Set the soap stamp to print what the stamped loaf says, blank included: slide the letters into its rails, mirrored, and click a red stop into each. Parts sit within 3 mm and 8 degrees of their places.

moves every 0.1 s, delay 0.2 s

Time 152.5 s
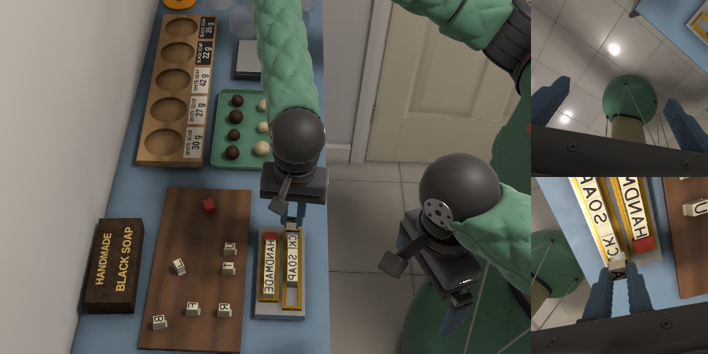C549 R514742434500600500400500508017e512662558 L554698368500600500466500594110e649663289

R501506502
hold
hold
hold
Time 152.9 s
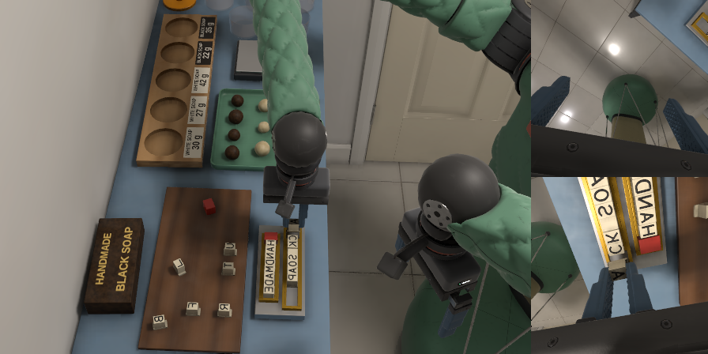C549 R514744434500600500400500505017e511664558 L553698368500600500466500594110e649663289

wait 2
R500500501
R500502501
R501504501
R501505501
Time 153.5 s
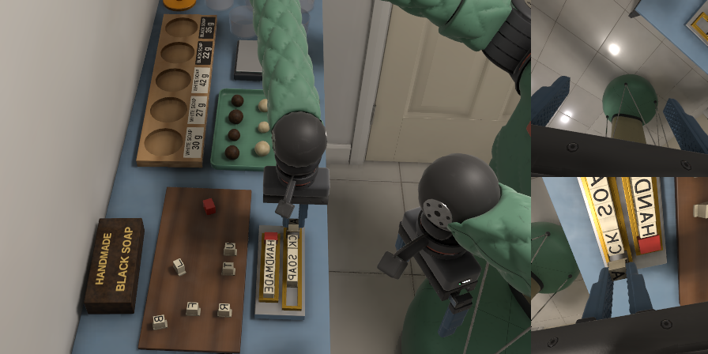C549 R514745434500600500400500505017e511664558 L554698368500600500466500594110e649663289

R500505501
R500504501
R501504501
R501505501
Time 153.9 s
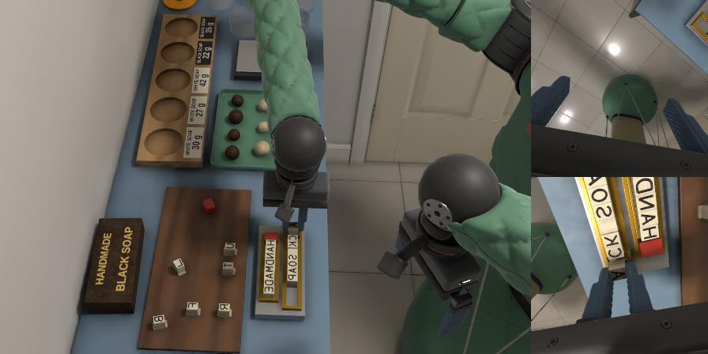C549 R514747434500600500400500505017e511666558 L554698368500600500466500594110e649663289

R501505501e498503495
R500505501
R500503501
R501502500
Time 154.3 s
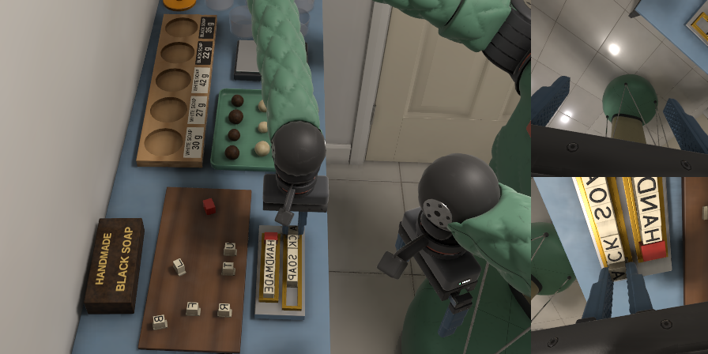C549 R514750434500600500400500505017e511666557 L554698368500600500466500594110e649663289

R501500498
R500500496
R500500495
R501500495
